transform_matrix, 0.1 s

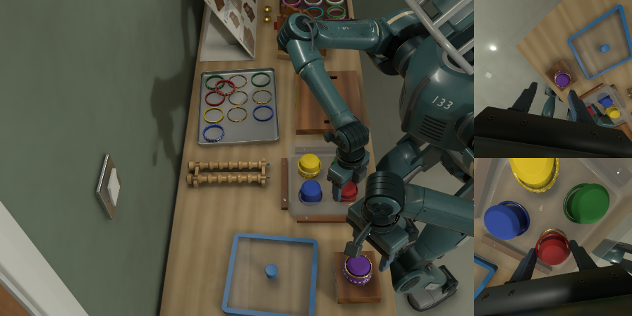R 335 32 44, 0 0 -100, -93 -38 0, 64. L 450 309 247, -1 0 -100, 25 -97 0, 60. Base. Camera 816 716 1209, -17 -60 -78, -92 37 -8
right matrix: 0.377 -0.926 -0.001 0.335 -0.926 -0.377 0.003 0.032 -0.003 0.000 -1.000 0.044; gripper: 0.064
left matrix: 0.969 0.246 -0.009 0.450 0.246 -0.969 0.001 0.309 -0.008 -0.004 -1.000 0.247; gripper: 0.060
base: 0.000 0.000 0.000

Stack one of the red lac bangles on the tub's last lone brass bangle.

right matrix: 0.377 -0.926 0.000 0.335 -0.926 -0.377 0.005 0.032 -0.005 -0.002 -1.000 0.025; gripper: 0.059
